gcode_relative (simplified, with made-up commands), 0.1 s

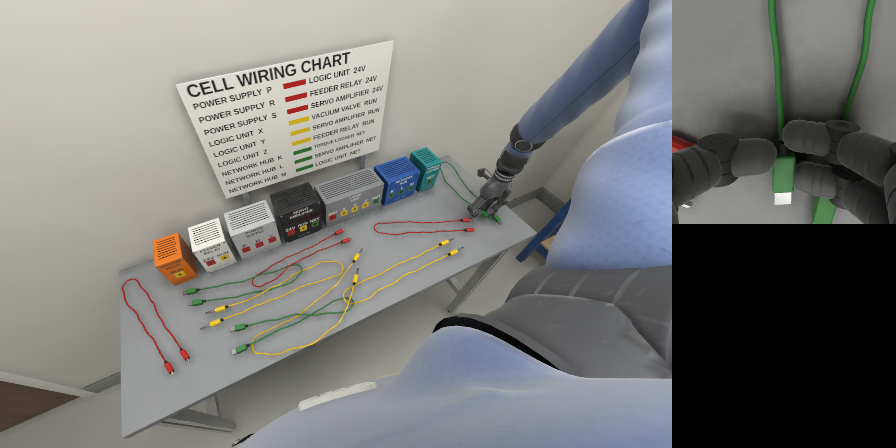R 513 -834 8, -1 1 -100, -3 -100 -1, 6, tips 0 -16 158, 15 8 160, -15 16 159. Base. Head -26 52. Camera 124 -44 828, 56 -27 -79, -44 -90 0

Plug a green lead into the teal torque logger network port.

G91 G1 X-0.1 Y-0.3 Z9.6 A0.0 B0.0 C-2.7 S0.0
M100 (thumb) 0.0 -0.7 1.1
M100 (index) 0.0 1.1 1.2
M100 (middle) 0.0 1.1 1.1
